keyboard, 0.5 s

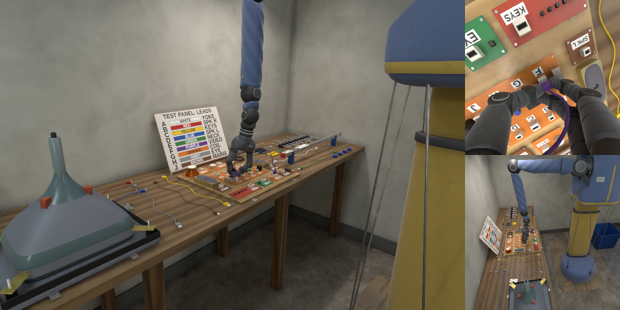R 21 461 1244, -21 98 -2, -94 -21 -27, 0, tips 0 -8 174, 15 20 179, -15 1 174. Base. Camera 1232, 0 29 96, 100 0 0

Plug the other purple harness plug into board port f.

> d1 f10
